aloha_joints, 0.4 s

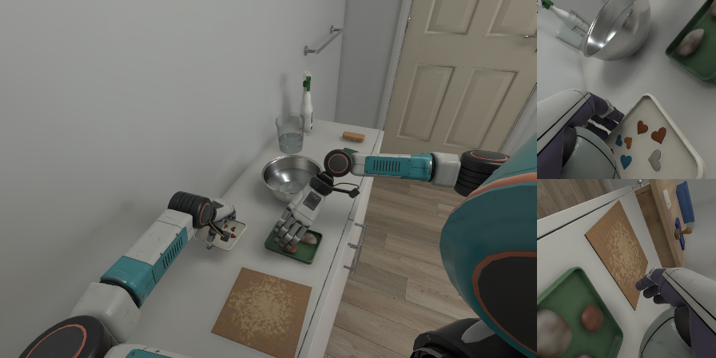R joints 76 23 -81 85 107 -58 -95, 521 82 74, 34 32 -88, -70 71 -1, 93, tips 15 -28 114, 21 119 108, 4 122 112, -13 122 109, -29 116 87. L joints 78 63 -84 97 76 -44 -12, 589 280 76, 15 16 -98, -71 71 1, 93, tips 15 11 121, 21 -104 119, 4 -104 123, -12 -99 119, -28 -97 100. Torso joints 368. Camera 40 281 688, 74 -21 -64, -32 -95 -7
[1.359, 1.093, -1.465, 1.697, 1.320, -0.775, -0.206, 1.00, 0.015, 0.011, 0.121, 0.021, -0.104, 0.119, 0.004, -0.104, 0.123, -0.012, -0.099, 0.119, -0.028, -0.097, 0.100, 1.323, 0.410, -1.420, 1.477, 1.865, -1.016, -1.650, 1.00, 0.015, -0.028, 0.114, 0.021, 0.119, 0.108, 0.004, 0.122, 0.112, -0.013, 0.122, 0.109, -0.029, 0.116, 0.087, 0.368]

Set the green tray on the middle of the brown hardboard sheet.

[1.359, 1.094, -1.464, 1.699, 1.320, -0.776, -0.205, 0.92, 0.015, -0.002, 0.123, 0.020, -0.093, 0.121, 0.004, -0.095, 0.123, -0.012, -0.098, 0.119, -0.028, -0.097, 0.100, 1.312, 0.409, -1.422, 1.475, 1.857, -1.011, -1.655, 1.00, 0.015, -0.029, 0.114, 0.021, 0.119, 0.108, 0.004, 0.121, 0.113, -0.013, 0.123, 0.108, -0.029, 0.116, 0.087, 0.368]
